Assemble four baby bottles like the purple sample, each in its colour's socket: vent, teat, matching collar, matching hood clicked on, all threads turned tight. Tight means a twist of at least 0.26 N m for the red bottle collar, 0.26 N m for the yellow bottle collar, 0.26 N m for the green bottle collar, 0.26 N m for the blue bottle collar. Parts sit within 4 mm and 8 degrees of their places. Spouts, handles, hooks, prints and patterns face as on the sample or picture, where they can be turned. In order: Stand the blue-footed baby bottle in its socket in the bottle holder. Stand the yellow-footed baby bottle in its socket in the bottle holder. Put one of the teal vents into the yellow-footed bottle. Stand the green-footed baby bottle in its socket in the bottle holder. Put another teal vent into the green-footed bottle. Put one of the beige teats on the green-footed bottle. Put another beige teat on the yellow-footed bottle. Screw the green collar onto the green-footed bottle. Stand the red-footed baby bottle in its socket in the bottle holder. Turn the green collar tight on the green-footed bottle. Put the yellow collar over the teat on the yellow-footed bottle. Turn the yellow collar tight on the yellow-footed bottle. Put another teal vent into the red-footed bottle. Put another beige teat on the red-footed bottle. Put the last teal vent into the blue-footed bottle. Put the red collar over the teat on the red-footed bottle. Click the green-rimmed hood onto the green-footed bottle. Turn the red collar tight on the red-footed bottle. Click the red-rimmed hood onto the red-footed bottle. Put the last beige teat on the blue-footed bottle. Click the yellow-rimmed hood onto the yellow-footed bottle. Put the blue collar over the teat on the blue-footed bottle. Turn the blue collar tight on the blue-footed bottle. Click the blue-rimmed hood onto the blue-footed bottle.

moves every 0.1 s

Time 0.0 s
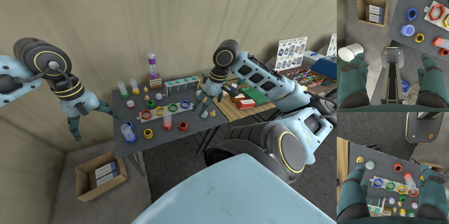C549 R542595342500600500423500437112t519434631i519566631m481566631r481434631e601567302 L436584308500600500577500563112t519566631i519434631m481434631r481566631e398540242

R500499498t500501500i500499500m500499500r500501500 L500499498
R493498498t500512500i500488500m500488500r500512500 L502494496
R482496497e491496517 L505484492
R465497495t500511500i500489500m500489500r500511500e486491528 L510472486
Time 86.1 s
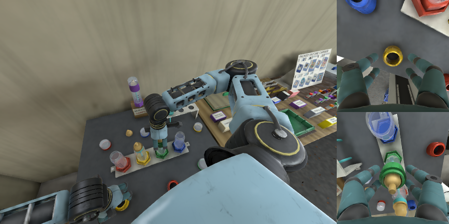C549 R488622311500600500513500401050t519467631i519533632m481534631r481467631e558557339 L448645257500600500575500566059t519538631i519463631m481462631r481538631e385566221

R500502499500520500500t500512500i500488500m500488500r500512500 L500529500t500495500i500505500m500505500r500495500
R500502499500534500500t500502499i500495498m500497499r500503499 L500527500500500500500t500497500i500505500m500505500r500495500
R500503499500551500500t499507497i500486495m500488496r500511496 L500520499t500491499i500514498m500514498r500486498
R500503499500561500500t499513495i500476492m500479493r500521493e498503500 L500514499t500496500i500506499m500505500r500494499
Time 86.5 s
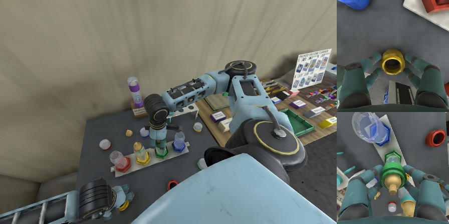C549 R488623311500600500483500402039t519473631i519528631m481527631r481473631e558558339 L448653257500600500575500566045t519531631i519470631m481470631r481530631e386571222

R500503500500559500500t500516495i500475491m500477492r500524491 Lt500501500i500498500m500498500r500502500
R500502500500550500500i500476492r500523492 Li500494501m500494501r500505501
R500502500500542500500 Li500494501r500505501
R500502499500537500500t499514496m500479493 Li500497500r500502500
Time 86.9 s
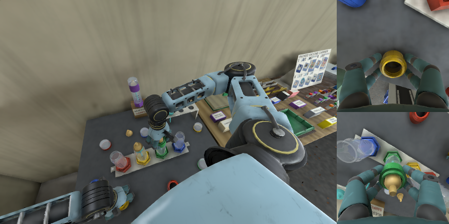C549 R488623311500600500431500428036t519474630i519527630m481526630r481475630e558559339 L448656257500600500575500566047t519532631i519468631m481468631r481532631e387572222

R501502499500536500500 Li500499500m500499500
R500502499500535500500
R500501499500535500500e501499501 Li500501500
R500501499500535500500
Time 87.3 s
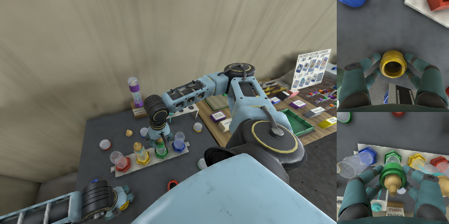C549 R488624311500600500411500454036t519474630i519527630m481526630r481475630e558560339 L448655257500600500575500566049t519532631i519467631m481467631r481532631e386572222

R500501499500535501500
R500502499500535501500
R500502499500536501500
R500502499500536500500
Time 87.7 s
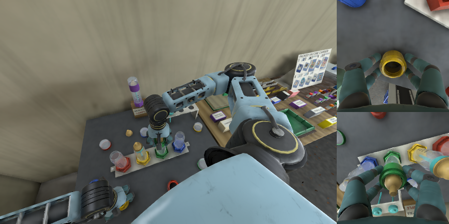C549 R488623311500600500400500495036t519474630i519527630m481526630r481475630e558560339 L448655257500600500575500566048t519532631i519468631m481467631r481532631e386572222

R500501499500536500500
R500499499500494500500
hold
R500499499
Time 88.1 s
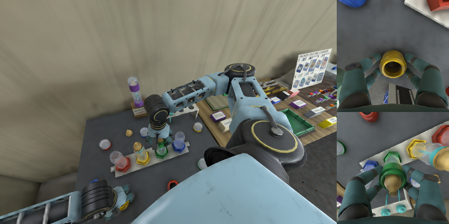C549 R488623311500600500400500503036t519474630i519526630m481525630r481475630e559560339 L448655257500600500575500566048t519532631i519468631m481467631r481532631e387572222

hold
hold
R500500499500502500500t500510498i500482495m500486496r500516495
R500500499500509500500t500509498i500484496m500488497r500514496
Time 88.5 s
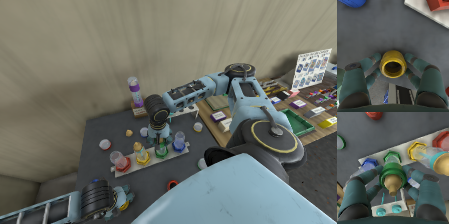C549 R488623311500600500400500498036t519474630i519527631m481525630r481475630e559560339 L448655257500600500575500566048t519532631i519468631m481467631r481532631e387571222

R500499499500516500500
R500499499500515500500r500515496
hold
R500500499t499511497i500482494m500485495r500517495
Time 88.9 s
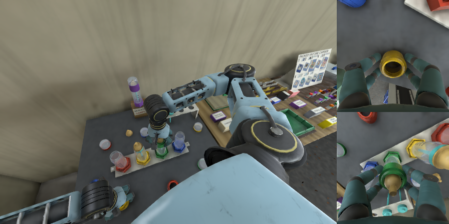C549 R488623311500600500401500511036t519474630i519526631m481526630r481475630e559561339 L448655257500600500575500566048t519532631i519468631m481467631r481532631e387572222

Rt500513496i500480493m500482494r500519493
Rt500515496i500477492m500479493r500522493
hold
R500500499500503500500t500507498i500488497m500490497r500511497 Lt500489500i500511500m500511500r500489500
R500502499t499500500i500501500m500501500r500499500 Lt500496500i500507499m500507499r500493499
R500503499500504500500t500498500i500502500m500502500r500498500 Lt500497500i500504500m500504500r500496500
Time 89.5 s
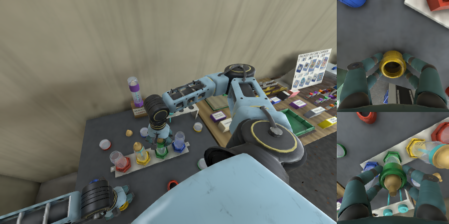C549 R488623311500600500401500512038t519472630i519527631m481527630r481473630e559561339 L448655257500600500575500566039t519527631i519472631m481472631r481528631e386572222

R500505499500505500500t500496500i500504500m500504500r500496500 Lt500497499i500506498m500505499r500495499
R500504499500509500500t500490500i500511500m500511500r500489500 L500498499t500489497i500516495m500515496r500485496
R500502499500515500500t500485500i500516500m500515500r500484500 L500495499t500483495i500525491m500525492r500475492
R501495499500520500500t500490501i500511501m500511501r500488501e499496500 L501487500500497500500t500482495i500527491m500526491r500473491
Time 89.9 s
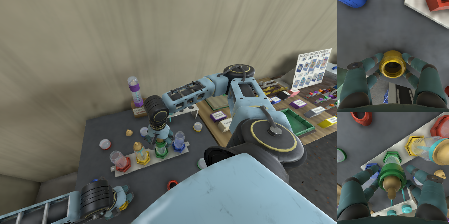C549 R488624311500600500403500523062t519460630i519539631m481538630r481462631e559561339 L448654257500600500575500566035t519525630i519474631m481474631r481526631e387571222

R501487499500523501500r500494501 L501478501500491500500i500526491
R501474499500522501500i500501500 L503467506500482500500
R500460499501521500500 L506457514500472500500
R499456507 L508451522500464500500
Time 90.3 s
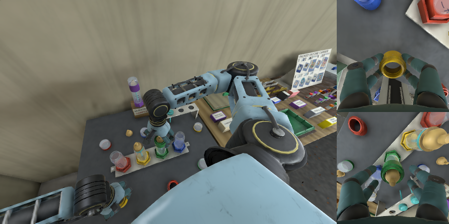C549 R488616311500600501411499546067t519458631i519541631m481541631r481458631e559559339 L449644260500600500560500580035t519525630i519474631m481474631r481526631e386569222

R497462521500502500500 L511448529500457500500
R495474537500489500500 L512448533500453500500
R493485549500477500500 L514449536500451500500e512484529
R493494555500468500500 L515451538500450500500
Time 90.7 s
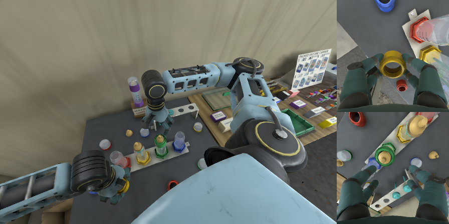C549 R486608323500600500406500535067t519458631i519541631m481541631r481458631e561555338 L452628270500600500514500599035t519525630i519474631m481474631r481526631e388564229

R492499557500461500500e498499501 L516452540500450500500
R492504558501458500500e496500502 L516453541500450500500
R492508557501456500500e492500503 L516455542501450500500
R492512557501455500500 L516458543501450500500
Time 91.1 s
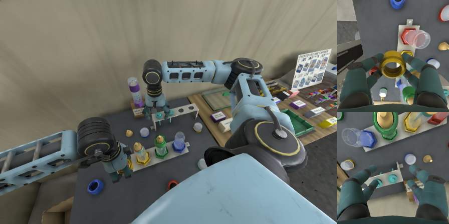C549 R484609339500600499400500497067t519458631i519541631m481541631r481458631e560556338 L457615282499600500466500594035t519525630i519474631m481474631r481526631e394559239

R492516556501455500500 L517460544501450500500
R493522550501458500500 L517466544501454499500
R494527542502463500500 L517476543501459499500
R496527530502471500500 L513488535501468499500
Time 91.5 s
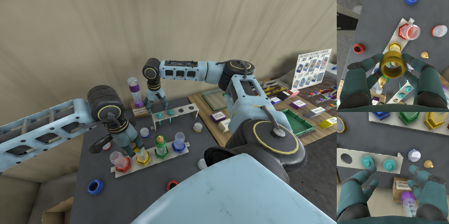C549 R481616357500600499414499449067t519458631i519541631m481541631r481458631e556558339 L463603298500600500421500561035t519525630i519474631m481474631r481526631e403554248

R497523518502480500500 L509500522501478500500
R498516507501488500500 L504505511501487500500
R499509502
R500504499501497500500 L500503500
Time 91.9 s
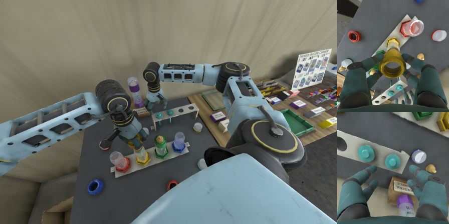C549 R480622360500600500422500438067t519458631i519541631m481541631r481458631e554560339 L464604302500600500412500548035t519525630i519474631m481474631r481526631e407554252

hold
hold
hold
L499513499
L498526499
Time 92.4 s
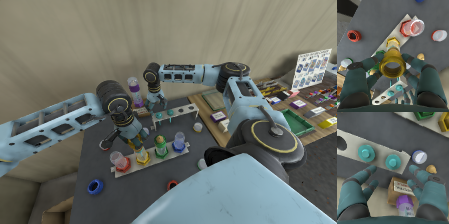C549 R481622360500600500422500437067t519458631i519541631m481541631r481458631e554560339 L464605303500600500412500548035t519525630i519474631m481474631r481526631e407554252

L498536499
L499538499
L500532499
L500525498
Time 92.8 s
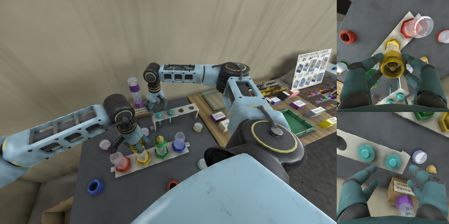C549 R481622360500600500422500437067t519458631i519541631m481541631r481458631e554560339 L464617303500600500412500548035t519525630i519474631m481474631r481526631e407559252

L500517498
L500512498
hold
hold
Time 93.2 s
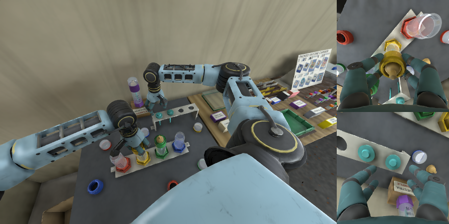C549 R481622360500600500422500437067t519458631i519541631m481541631r481458631e554560339 L464621303500600500412500548035t519525630i519474631m481474631r481526631e407561252

hold
hold
L500503499500511500500
L500503499500524500500
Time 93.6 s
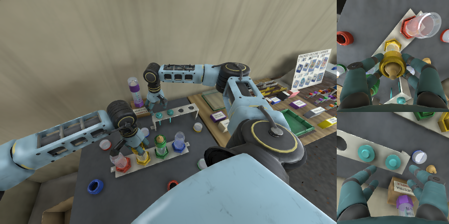C549 R481622361500600500422500437067t519458631i519541631m481541631r481458631e554560340 L464621303500600500415500552035t519525630i519474631m481474631r481526631e407561252

L500503499500543500500
L500503499500559500500
L500503499500569500500
L500503499500574500500
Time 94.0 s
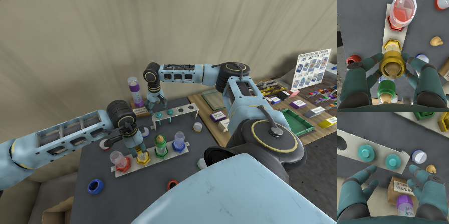C549 R481622361500600500422500437067t519458631i519541631m481541631r481458631e554560340 L464621303500600500461500592035t519525630i519474631m481474631r481526631e407561252

L500503499500576501500
L500503498500577501500
L500503498500577500500
L500503498500577500500
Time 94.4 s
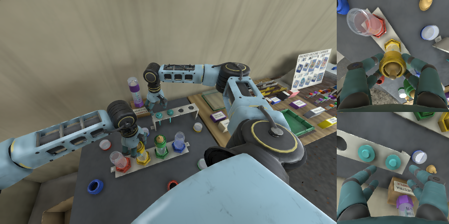C549 R481622361500600500422500437067t519458631i519541631m481541631r481458631e554560340 L464621303500600500541500591035t519525630i519474631m481474631r481526631e407560252

L500503498500576500500t499484495i501526491m501526491r501474490
L500503498500576500500
L500503498500576500500
L500503498500577500500
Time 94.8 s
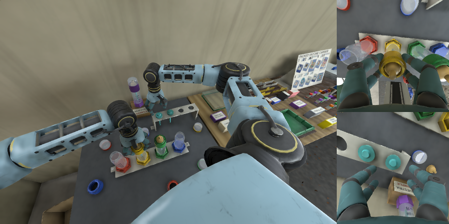C549 R481622361500600500422500437067t519458631i519541631m481541631r481458631e554560340 L464622303500600500595500531035t519525630i519474631m481474631r481525631e407559252

L500503498500577500500
L500503498500577500500
L500503499500576500500
L500503499500576500500
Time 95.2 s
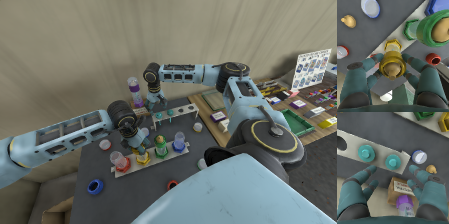C549 R481622361500600500422500437067t519458631i519541631m481541631r481458631e554560340 L464622303500600500587500451035t519525630i519474631m481474631r481526631e407558252

L500503499500576500500
L500503499500577500500
L500503499500577500500
L500503499500577500500
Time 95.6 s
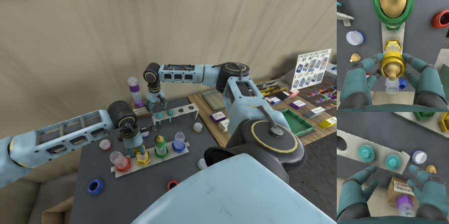C549 R481622361500600500422500437067t519458631i519541631m481541631r481458631e554560340 L464622303500600500523500403035t519525630i519474631m481474631r481526631e407558253

L500503499500576500500
L500503499500574500500
R500499499 L500503499500560500500
L500503499500544500500
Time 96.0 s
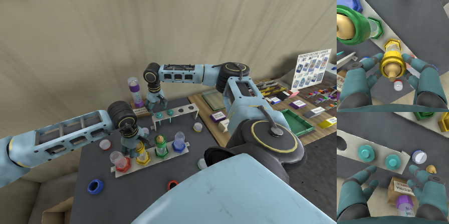C549 R481622361500600500422500437067t519458631i519541631m481541631r481458631e554560340 L464622303500600501450500413035t519525630i519474631m481474631r481526631e407557253

L500503499500525500500
hold
L500503499500505500500
hold
